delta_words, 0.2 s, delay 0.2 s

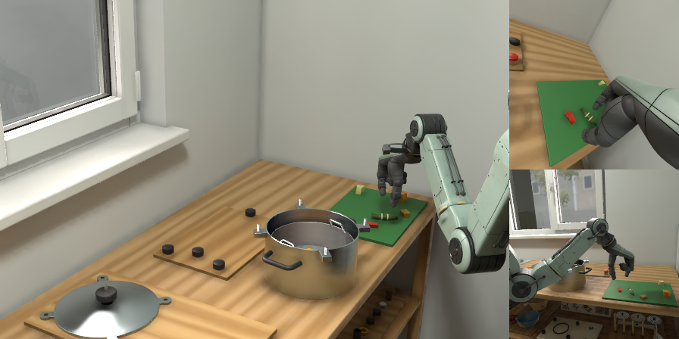R 377 773 1763, -4 100 -1, -23 0 97, 31, tips 19 22 149, 20 91 150, 8 52 89, -13 48 80. Base. Camera 1662, 1 37 93, 100 -2 0

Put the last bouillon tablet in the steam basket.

R right 73 down 28 away 66 tipaway 1 ccw 4 tipright 2 close 1t500500500i500500500m500500500r500500499 B500500500
